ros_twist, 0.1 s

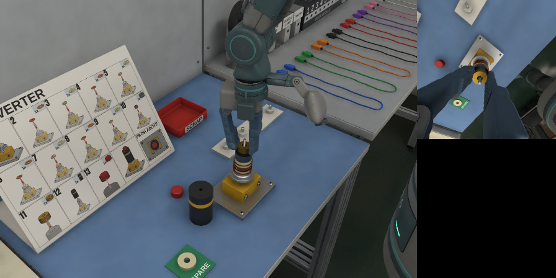R 487 -59 150, -7 1 -100, -100 -3 7, 26. Base. Camera 334 632 748, 26 -73 -64, -94 -34 1

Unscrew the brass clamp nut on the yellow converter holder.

twist: {linear: {x: 0.013, y: -0.024, z: 0.004}, angular: {x: 0.00, y: 0.01, z: 2.23}}
gripper: {position: 0.016}
cmd_vel: {linear: {x: 0.000, y: 0.000}, angular: {z: 0.00}}
